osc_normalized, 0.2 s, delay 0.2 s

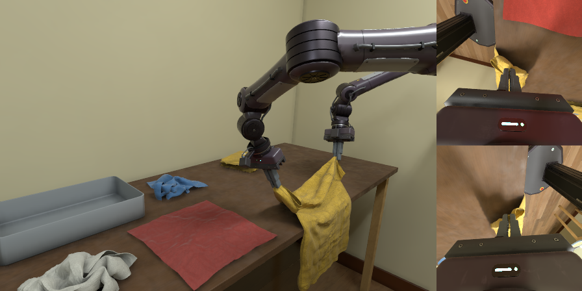R 491 -207 940, -19 37 -91, -98 0 21, 4. L 489 227 940, -19 -42 -89, 98 1 -21, 2. Base. Camera 11 935 1271, 70 -67 -25, -69 -73 2

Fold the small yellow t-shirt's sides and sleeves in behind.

[0.000, 0.000, 0.000, 0.000, 0.000, 0.000, 0.93, 0.000, 0.000, 0.000, 0.000, 0.000, 0.000, 0.94, 0.000, 0.000, 0.000]
